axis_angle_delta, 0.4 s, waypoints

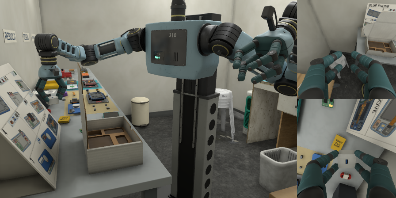R 503 -289 935, 1 0 -100, 100 -6 1, 35, tips 19 -25 130, 19 26 131, -19 27 131, -19 -27 131. L 327 428 1095, 79 -22 -57, -27 -96 0, 20, tips 19 18 131, 19 -18 131, -19 -18 131, -19 18 131. Base. Camera 845 639 1166, -67 -69 -26, -72 70 0

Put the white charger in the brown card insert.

right position: -2.1 7.2 3.8; rotation: 0.06 0.10 -0.99 4.0; gripper: 2.0; thumb: 0.0 1.3 -0.4; index: 0.0 -2.2 -0.7; middle: 0.0 -2.3 -0.8; ring: 0.0 2.3 -0.7
left position: 0.0 0.1 0.0; rotation: -0.17 -0.96 -0.22 0.1; gripper: 2.0; thumb: 0.0 0.0 -0.1; index: 0.0 0.0 0.0; middle: 0.0 0.0 0.0; ring: 0.0 0.0 0.0
